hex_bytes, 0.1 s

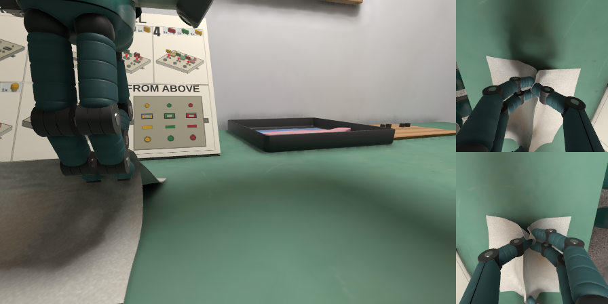R -93 51 160, 0 100 -1, 21 0 -98, 0, tips 0 -8 141, 12 8 142, -12 2 144. L -279 53 133, 0 100 0, -22 0 97, 0, tips 0 8 141, 12 -5 142, -12 -1 144. Base. Head -14 14. Camera 102, 0 25 97, 100 0 0

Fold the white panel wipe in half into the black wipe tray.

8217DD77E810802800FFF8008008008007F08028007F07F77E5816788800800800FF6800800800800800800800800800800800800800800
